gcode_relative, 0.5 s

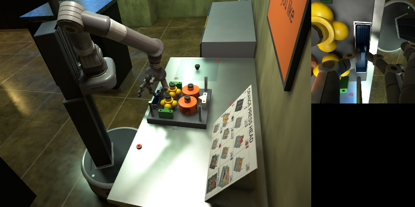R 381 -187 98, -9 1 -100, -90 44 8, 5, tips 0 -16 175, 30 94 176, 0 12 178, -30 97 176. Base. Camera 294 -1213 863, 5 77 -63, 97 -18 -14

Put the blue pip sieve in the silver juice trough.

G91 G1 X-0.3 Y0.2 Z6.5 A0.0 B0.0 C0.0 S19.3
M100 (thumb) 0.0 -23.6 5.4
M100 (index) 0.0 6.9 -4.1
M100 (middle) 0.0 32.1 10.4
M100 (ring) 0.0 6.9 -4.0
